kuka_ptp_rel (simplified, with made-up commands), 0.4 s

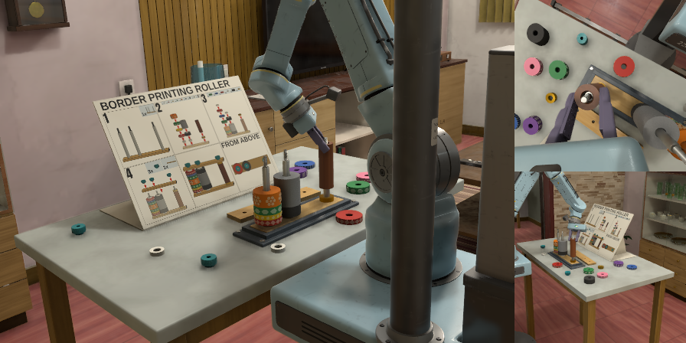R joints 13 27 0 119 -52 72 -51, 394 -168 152, -44 -37 -82, -65 76 1, 31. Torso joints 498. Base. Camera -436 779 489, 71 -64 -30, -68 -73 -5

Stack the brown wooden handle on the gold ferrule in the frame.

PTP_REL {A1 0.59, A2 2.26, A3 0.79, A4 0.67, A5 -0.36, A6 -2.73, A7 3.12}
GRIP(27.4)
